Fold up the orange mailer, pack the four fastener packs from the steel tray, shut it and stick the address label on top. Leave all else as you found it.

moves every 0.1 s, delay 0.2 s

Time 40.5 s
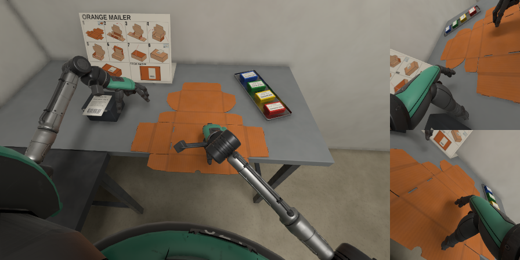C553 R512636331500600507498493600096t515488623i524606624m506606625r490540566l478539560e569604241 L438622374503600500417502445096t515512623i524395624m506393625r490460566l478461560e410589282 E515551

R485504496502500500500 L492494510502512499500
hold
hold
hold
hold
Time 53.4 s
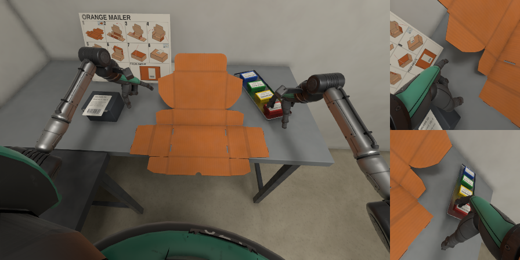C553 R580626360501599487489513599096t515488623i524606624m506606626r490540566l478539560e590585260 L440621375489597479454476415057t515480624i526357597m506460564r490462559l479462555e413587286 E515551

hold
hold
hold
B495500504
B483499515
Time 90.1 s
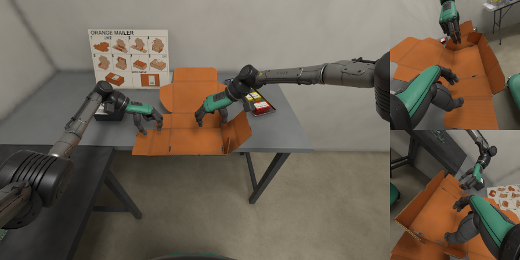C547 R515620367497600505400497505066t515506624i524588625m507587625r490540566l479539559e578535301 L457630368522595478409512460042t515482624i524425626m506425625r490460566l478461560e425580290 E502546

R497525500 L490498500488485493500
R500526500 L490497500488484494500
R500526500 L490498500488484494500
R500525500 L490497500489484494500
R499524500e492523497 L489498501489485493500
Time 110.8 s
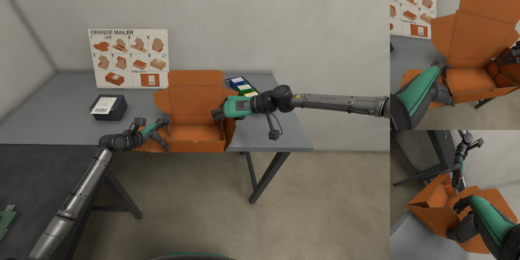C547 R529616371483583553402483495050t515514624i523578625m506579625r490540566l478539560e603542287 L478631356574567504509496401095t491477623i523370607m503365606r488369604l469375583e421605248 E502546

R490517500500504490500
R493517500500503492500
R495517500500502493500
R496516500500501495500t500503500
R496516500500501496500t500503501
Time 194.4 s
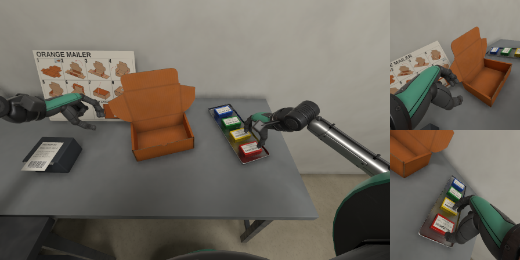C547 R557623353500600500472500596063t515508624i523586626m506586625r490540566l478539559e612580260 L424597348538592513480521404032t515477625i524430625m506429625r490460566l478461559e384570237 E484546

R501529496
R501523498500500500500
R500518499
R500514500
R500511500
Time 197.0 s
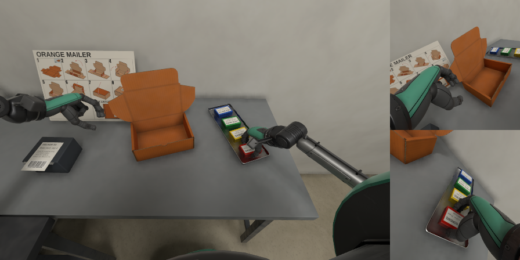C547 R557640352500600500473500596045t515518624i523577625m506577625r490540564l479540557e608585256 L424597348538592513480521404032t515477625i524430625m506429625r490460566l478461559e384570237 E484546

Rl500500498
Rr500500497l500500498
hold
Rr500501497l500501498
hold
R501494500
R501487500r500501498l500501498
R501473500
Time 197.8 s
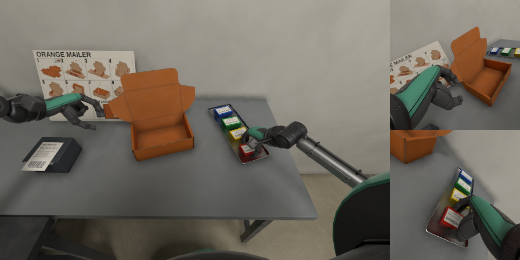C547 R557640352500600500473500596044t515517624i523576625m506577625r490541558l478541553e608585256 L424597348538592513480521404032t515477625i524430625m506429625r490460566l478461559e384570237 E484546

R499463500
R494456505r499501499
R485457512500499500500
R472469522499498500500
R462484530499497500500
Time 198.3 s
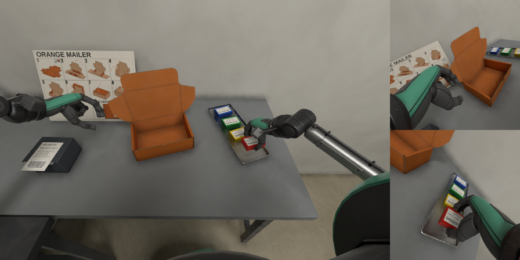C547 R557626353499600500473500596044t516517624i523576625m506577625r490542556l478542551e611581259 L424597348538592513480521404032t515477625i524430625m506429625r490460566l478461559e384570237 E484546

R455495535500496500500
R453497536501496500500
R451497535501496500500
R450497532501496500500
R447499522
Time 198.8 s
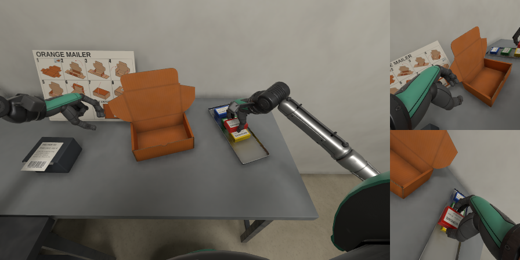C547 R539618367500600499468501595044t516517624i523576625m506577625r489542556l478542551e598586279 L424597348538592513480521404032t515477625i524430625m506429625r490460566l478461559e384570237 E484546

R444500512
R443500500
R443500491501501501500
R443500486501502501500
R443500484501502500500
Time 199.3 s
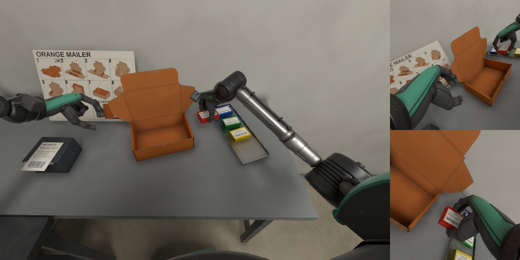C547 R515618377500600499465501594044t516517624i523576625m506577625r489542556l478542551e576589293 L424597348538592513480521404032t515477625i524430625m506429625r490460566l478461559e384570237 E484546

R444500485501502500500
R444500485500502500500
R444500485500502500500e461496506
R443500485501502500500e465489510
R444500485501503500500e464488509
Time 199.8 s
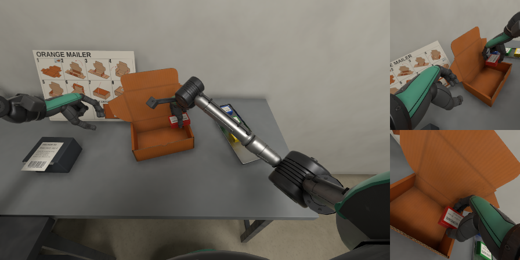C547 R484619370500600499468501595044t516517625i523576625m506577625r489542556l478542551e557592296 L424597348538592513480521404032t515477625i524430625m506429625r490460566l478461559e384570237 E484546

R448500486e462489504 L500500499
R466500490500501501500
R486499496
hold
R502499500
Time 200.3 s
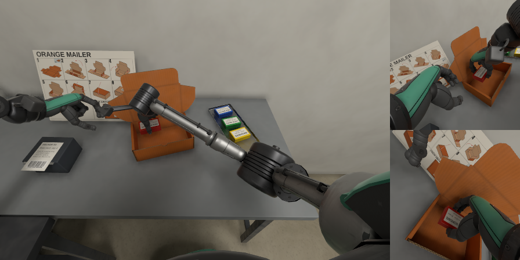C547 R459619363500600500472500596044t516517625i523576625m506577625r489542556l478542551e539587299 L424597348538592513480521404032t515477625i524430625m506429625r490460566l478461559e384570237 E484546

hold
hold
R500512499
R500525499t500521496m501490498r500501500
R501533499
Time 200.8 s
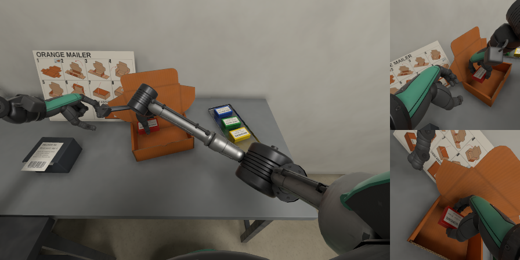C547 R458619363499600500472500596044t516517625i523576625m506577625r489542556l478542551e539587299 L424597348538592513480521404032t515477625i524430625m506429625r490460566l478461559e384570237 E484546

R500530500
R500526500
R500521499
R500515499
R500511499
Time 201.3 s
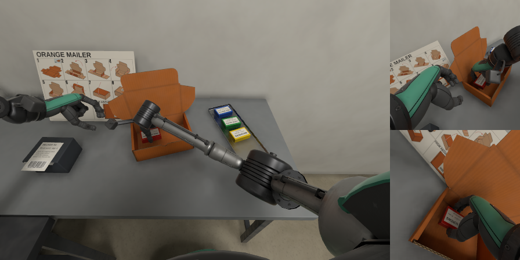C547 R458633363499600500472500596044t515517624i524576625m507577625r490543556l478542551e539590296 L424597348538592513480521404032t515477625i524430625m506429625r490460566l478461559e384570237 E484546

R500507500
R500507500
hold
hold
Rt502520495m499489497
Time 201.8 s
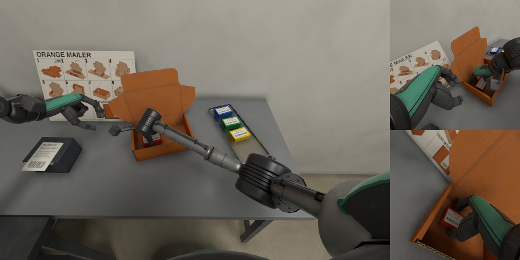C547 R458639363499600500472500596044t515517624i524576625m507577625r490543556l478542551e538591294 L424597348538592513480521404032t515477625i524430625m506429625r490460566l478461559e384570237 E484546

hold
hold
hold
hold
hold
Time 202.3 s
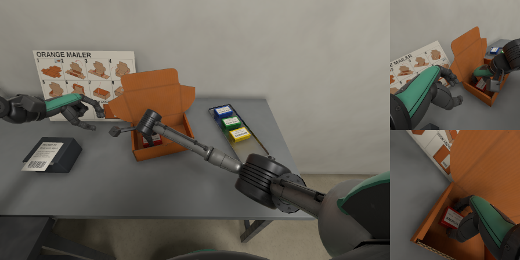C547 R458640363499600500472500596044t515517624i524576625m506577625r490543556l478542551e538591294 L424597348538592513480521404032t515477625i524430625m506429625r490460566l478461559e384570237 E484546

hold
Rt501510499i499495500m500494499
Rt500500501i500499500m500499500
Rt500499500i500501500m500501500
Rt500499500i500502500m500502500
Rt500499499i500503500m500503500
Rt500498500i500503500m500503500
Rt500493500i500507500m500507500r500498503l500499503
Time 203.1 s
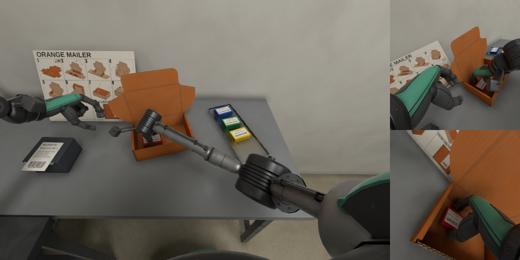C547 R458640363499600500472500596049t515515624i524578625m507578626r490543556l478542551e538591294 L424597348538592513480521404032t515477625i524430625m506429625r490460566l478461559e384570237 E484546

Rr500499503
Rr500498506l501498506
Rr500500504l501499504
Rr500499503l500500503
R500499499r500500502l500500502
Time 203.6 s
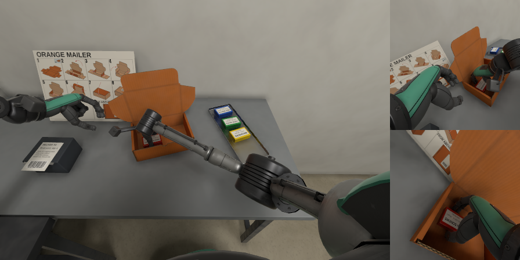C547 R458639363499600500472500596062t515508624i524585625m507586626r490542560l478540554e538591294 L424597348538592513480521404032t515477625i524430625m506429625r490460566l478461559e384570237 E484546

R500496499r500500502
R501492500r500500502
R501483500r500500502l501500501
R501472500
R503461501r500499501l501500501
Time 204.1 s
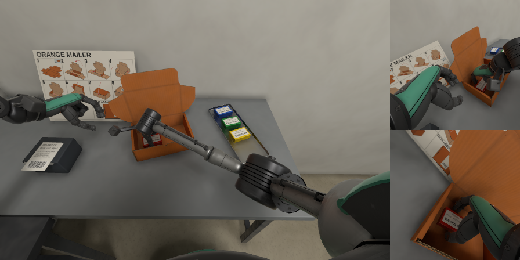C547 R458638363499600500472500596063t515507624i524585625m507586626r490541564l478540558e539591295 L424597348538592513480521404032t515477625i524430625m506429625r490460566l478461559e384570237 E484546

R509455503r500499501e508491512
R522461505
R540475510500499499500
R553491513499498499500
R557498515499497500500
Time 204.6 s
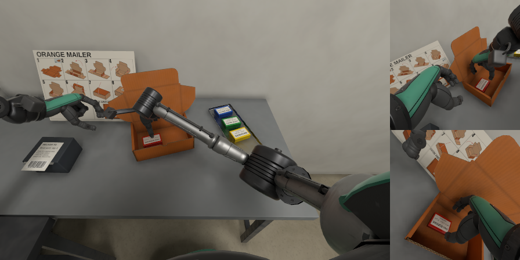C547 R462620364499600500472499596063t515507624i524585625m507586626r490540566l479539559e543588299 L424597348538592513480521404032t515477625i524430625m506429625r490460566l478461559e384570237 E484546

R557500515
R556500515500498500500
R556501514499498499500
R556500514499498500500
R557501514500498500500e541491493
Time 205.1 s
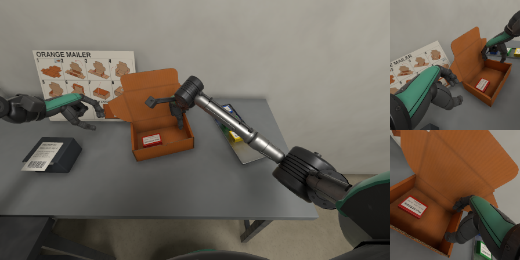C547 R489617371499600500468500595063t515507624i524585625m507586626r490540566l479540559e563590297 L424597348538592513480521404032t515477625i524430625m506429625r490460566l478461559e384570237 E484546

R557501514500498500500
R557502510
R557504503499499500500
R557506496
R557509490
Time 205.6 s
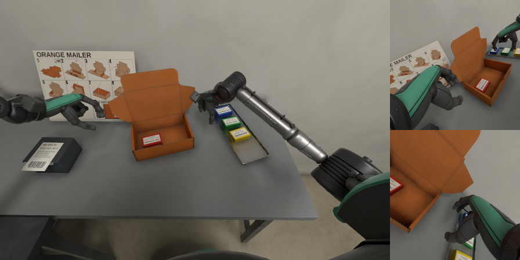C547 R518618377499600500465500594063t515507624i524585625m507586626r490540566l479540559e583586293 L424597348538592513480521404032t515477625i524430625m506429625r490460566l478461559e384570237 E484546

R556510485500501500500
R556511483500502500500
R543508486
R522504493
hold
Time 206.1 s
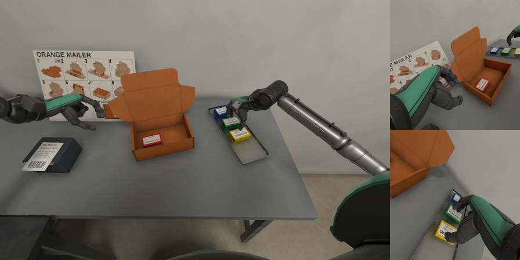C547 R546622372499600500466499594063t515507624i524585625m507586626r490540566l479540559e603580280 L424597348538592513480521404032t515477625i524430625m506429625r490460566l478461559e384570237 E484546

hold
hold
hold
R501500499
R500507500
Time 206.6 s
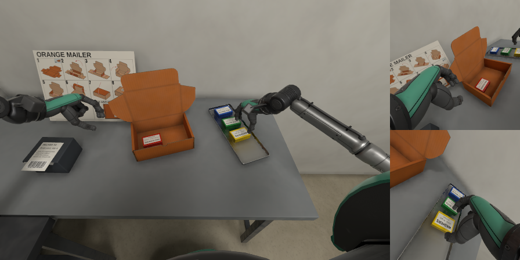C547 R552623370499600500466500594063t515507624i524585625m507586626r490540566l479540559e607577277 L424597348538592513480521404032t515477625i524430625m506429625r490460566l478461559e384570237 E484546

R498519501
R497527501
R497526501
R498520500
R499516499
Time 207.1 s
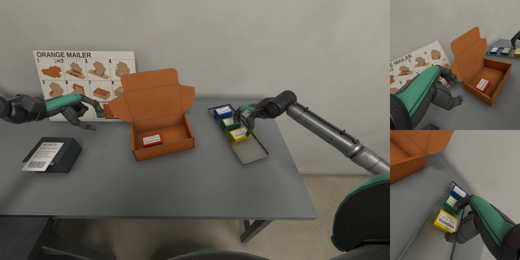C547 R551629370499600500466500594063t515507624i524585625m507586626r490540566l479540559e605580277 L424597348538592513480521404032t515477625i524430625m506429625r490460566l478461559e384570237 E484546

R500512499
R500510499
R500509499
R501509499
R501507499
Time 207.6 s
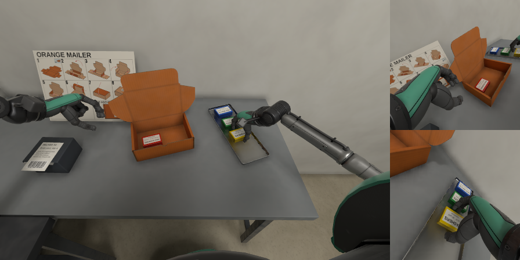C547 R551637370499600500466500594063t515507624i524585625m507586626r490540566l479540559e603583276 L424597348538592513480521404032t515477625i524430625m506429625r490460566l478461559e384570237 E484546

hold
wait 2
Rt500503500i500497500m500497500
Rt500505500i500495500m500495500
Rt500505500m500495500
Rt500505500i500495500m500495500
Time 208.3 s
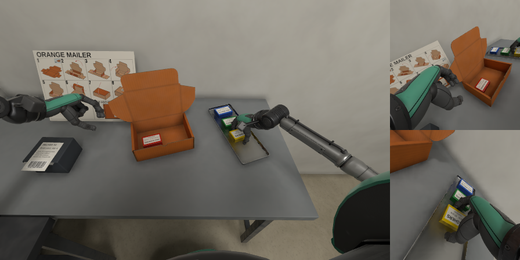C547 R551640370499600500466500594063t515507624i524585625m507586626r490540566l479540559e603583275 L424597348538592513480521404032t515477625i524430625m506429625r490460566l478461559e384570237 E484546

Rt500504500i500495500m500494500
Rt500504500i500495500m500494500
Rt500504500i500495500m500494500
Rt500499500i500495500m500499499
Rt500505500i500498500m500497499
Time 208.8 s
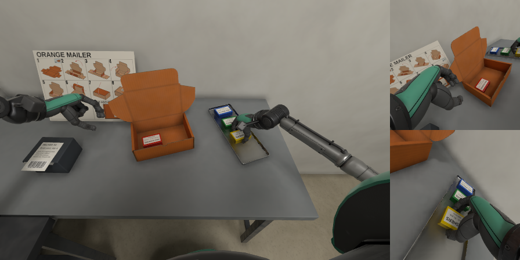C547 R551640370499600500466500594049t515514624i524578625m507578626r490540566l479540559e603583275 L424597348538592513480521404032t515477625i524430625m506429625r490460566l478461559e384570237 E484546

Rt501513498i500496499m500494498r500500498l500500498
Rt501522497i499493499m499491498r500500497
Rt501521496i499491498m499490497l501500497
Rt501521496i499489498m499488497r500500497
Rm500488497r500500497l501501498
Rl500500498
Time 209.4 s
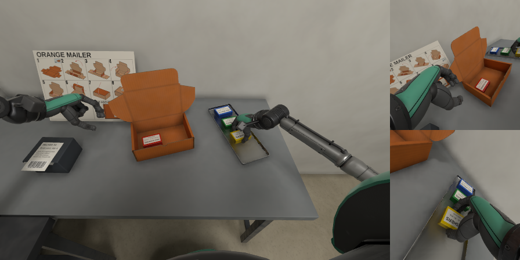C547 R551640370499600500466500594045t515516624i524576625m506576625r490540564l479540558e603583275 L424597348538592513480521404032t515477625i524430625m506429625r490460566l478461559e384570237 E484546

Rr500500497l500500498
hold
Rr500501497l500501498
hold
R500494500
R500486499t501521496r500501498l500501498
R500473500
R499463500
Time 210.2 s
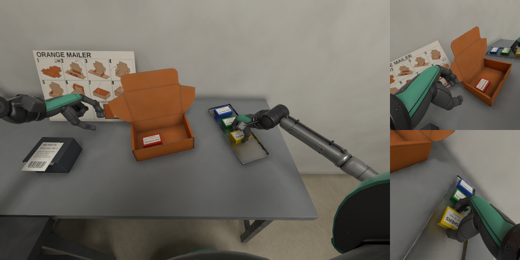C547 R551639370499600500466500594044t515516624i524575625m506576625r490541558l478541553e603583275 L424597348538592513480521404032t515477625i524430625m506429625r490460566l478461559e384570237 E484546

R493455503r499502499
R484457505
R468468511500499500500
R454483514
R444494515
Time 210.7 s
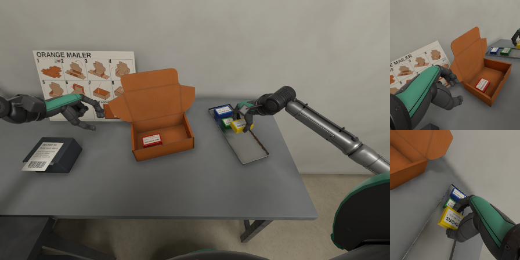C547 R548622371499600500466500594044t515516624i524575625m506575625r490543556l478542551e605579279 L424597348538592513480521404032t515477625i524430625m506429625r490460566l478461559e384570237 E484546

R443497513500499500500
R442498507
R443499500501501500500
R443500492501502500500
R444501488501503500500
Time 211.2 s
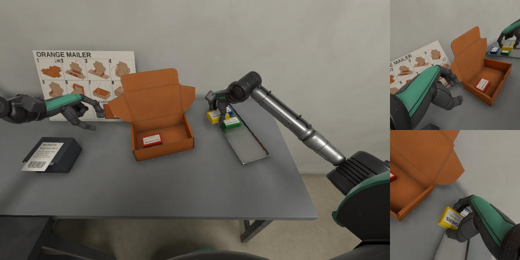C547 R522618377499600499465501594044t515516624i524575625m506575625r490543556l478542551e586585292 L424597348538592513480521404032t515477625i524430625m506429625r490460566l478461559e384570237 E484546

R444500486501503500500
R444501486500503500500
R444501486500503500500e460502508
R447501487500503500500e462500507
R466500491501502500500e475499504
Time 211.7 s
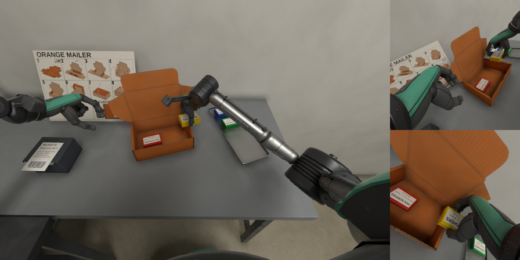C547 R497618373500600500469500595044t515516624i524575625m506575625r490543556l478542551e566590297 L424597348538592513480521404032t515477625i524430625m506429625r490460566l478461559e384570237 E484546

R486499496
hold
hold
hold
hold
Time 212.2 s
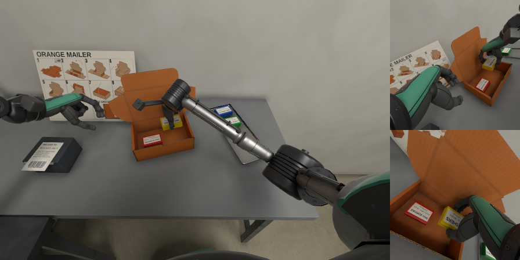C547 R479619369500600500472500596044t515516624i524575625m506575625r490543556l478542551e556589299 L424597348538592513480521404032t515477625i524430625m506429625r490460566l478461559e384570237 E484546

R500512500
R500525500
R500533499
R500531499
R500526499
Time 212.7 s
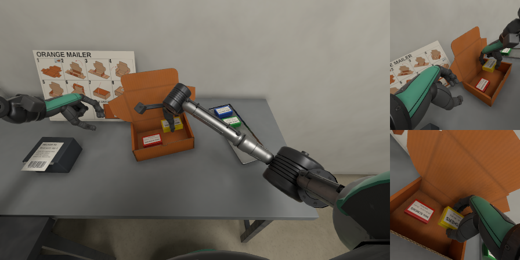C547 R480624369500600500472500596044t515516624i524575625m506575625r490543556l478542551e556590298 L424597348538592513480521404032t515477625i524430625m506429625r490460566l478461559e384570237 E484546

R500521499
R500514500
R500510500
R501508500
R500507499
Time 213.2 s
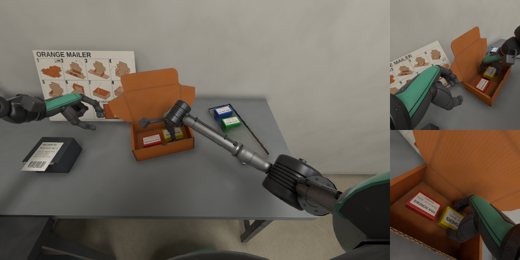C547 R479636369500600500472500596044t515516624i524575625m506575625r490543556l478542551e555593295 L424597348538592513480521404032t515477625i524430625m506429625r490460566l478461559e384570237 E484546

R500504500
R500501500
hold
hold
Rt500511498i499495499m500495499
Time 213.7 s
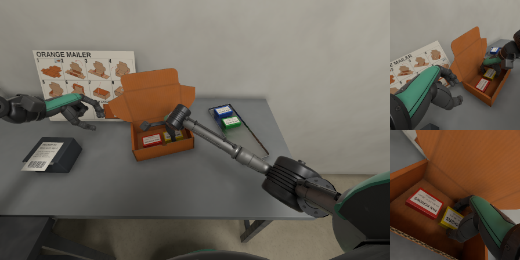C547 R479640369500600500472500596044t515516624i524575625m506575625r490543556l478542551e555594294 L424597348538592513480521404032t515477625i524430625m506429625r490460566l478461559e384570237 E484546

Rt499500500i500499500m500499500
Rt500499500i500501500m500501500
Rt500499500i500502500m500502500
Rt500499500i500503500m500502500
Rt500498500i500503500m500503500
Rt500492500i500508500m500508500r500499504l500499503
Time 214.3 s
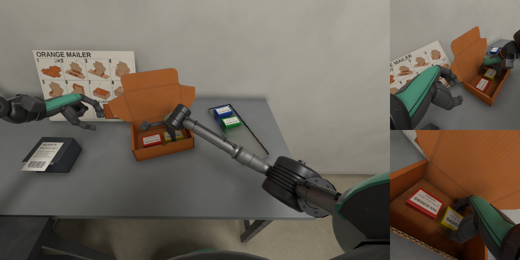C547 R480640369500600500472500596048t515514624i524577625m507577626r490543556l478542551e555594294 L424597348538592513480521404032t515477625i524430625m506429625r490460566l478461559e384570237 E484546

Rt500494500
Rt500497500r500498507l501498506
Rl501499503
Rr500501503l500500503
Rr500500502l500500502
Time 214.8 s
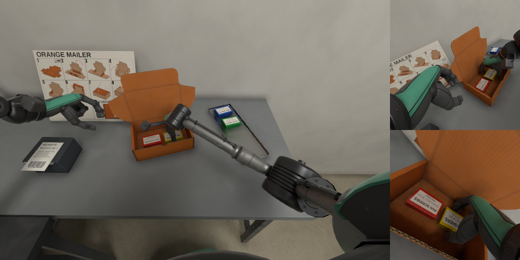C547 R479639369500600500472500596063t515507624i524585625m507585626r490541560l478540554e555594294 L424597348538592513480521404032t515477625i524430625m506429625r490460566l478461559e384570237 E484546

R500497500r500500502
R500493500r500499503
R500485500r500500501l501500501
R501475499r500499501
R503464500
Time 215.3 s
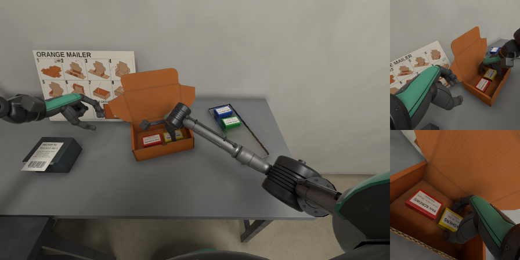C547 R479638369500600500472500596063t515508624i524585625m507586626r490541565l478540558e555593294 L424597348538592513480521404032t515477625i524430625m506429625r490460566l478461559e384570237 E484546

R506455501l500499501
R517459505
R533472508499499500500e526491506
R548487512499498500500
R555495513499497500500
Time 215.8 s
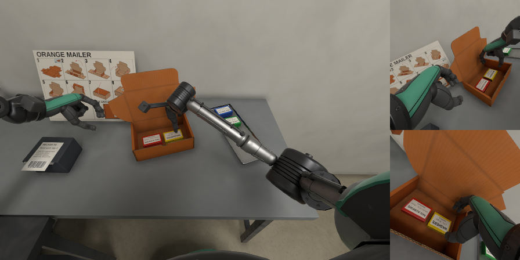C547 R484620370500600500472500596063t515508624i524585625m507586626r490540566l478539560e558591297 L424597348538592513480521404032t515477625i524430625m506429625r490460566l478461559e384570237 E484546

R556500513499496500500
R555500513500496500500
R554501513
R554503515500499500500
R554505517
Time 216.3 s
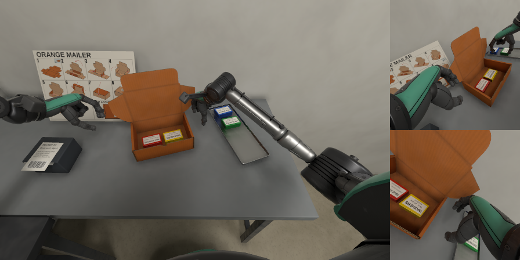C547 R511617376499600500466500594063t515508624i524585625m507586626r490540566l478539560e576588295 L424597348538592513480521404032t515477625i524430625m506429625r490460566l478461559e384570237 E484546

R553508520500503500500
R551510522500505500500
R550512524499506499500
R539509519500505499500
R520505510
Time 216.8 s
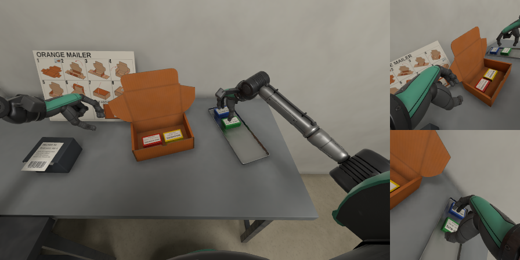C547 R535620384499600500469500595063t515508624i524585625m507586626r490540566l478539560e589584291 L424597348538592513480521404032t515477625i524430625m506429625r490460566l478461559e384570237 E484546

R505501502
R499499500500500500500
hold
hold
hold
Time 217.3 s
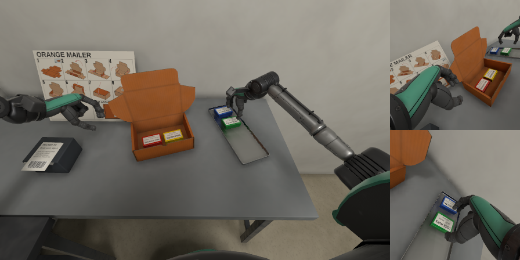C547 R545623389499600500473500596063t515508624i524585625m507586626r490540566l478539560e591582291 L424597348538592513480521404032t515477625i524430625m506429625r490460566l478461559e384570237 E484546

hold
R499512498500501500500
R499524498500502500500
R499530497
R499523499
R499518499500501500500
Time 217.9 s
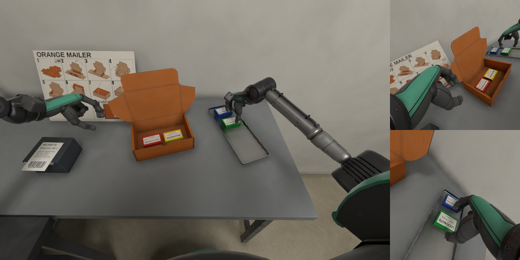C547 R545629389499600500475500597063t515508624i524585625m507586626r490540566l478539560e590584291 L424597348538592513480521404032t515477625i524430625m506429625r490460566l478461559e384570237 E484546

R500514499
R500511499
R500510499
R500508499
R501508498
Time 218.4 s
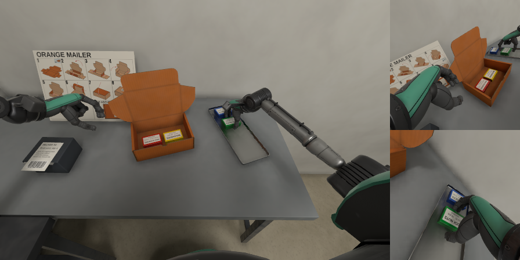C547 R544637388499600499476500597063t515508624i524585625m507586626r490540566l478539560e588586289 L424597348538592513480521404032t515477625i524430625m506429625r490460566l478461559e384570237 E484546

hold
hold
hold
R500500500t500503500i500497500m500497500
Rt500505500i500495500m500495500
Ri500495500m500495500
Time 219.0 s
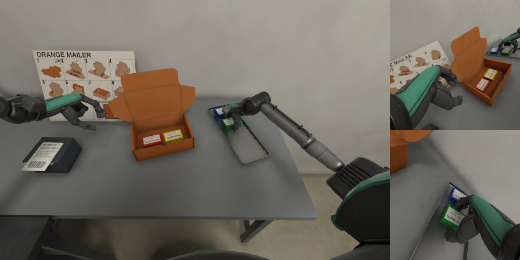C547 R545640388499600500476500597063t515508624i524586625m507586626r490540566l478539560e588587288 L424597348538592513480521404032t515477625i524430625m506429625r490460566l478461559e384570237 E484546

Rt500504500i500495500m500495500
Rt500504500i500495500m500494500
Rt500504500i500495500m500494500
Rt500504500i500495500m500494500
Rt500499500i500495500m500500499
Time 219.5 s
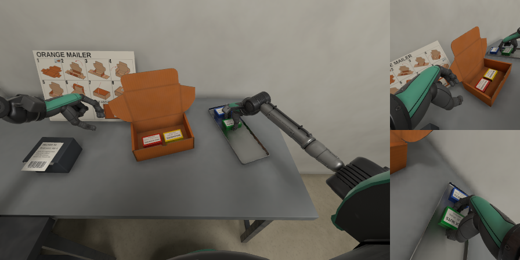C547 R545640388499600499476500597049t515514625i524578625m507579626r490540566l478539560e588587289 L424597348538592513480521404032t515477625i524430625m506429625r490460566l478461559e384570237 E484546

Rt500507499i500498499m500497498r500500499l501500499
Rt501516498i499495499m499493498r500500497l501501498
Rt502523496i499492499m499490498l501501497
Rt502520496i499491499r500500497
Rt501521496i499489498m500488497r500500497l501500498
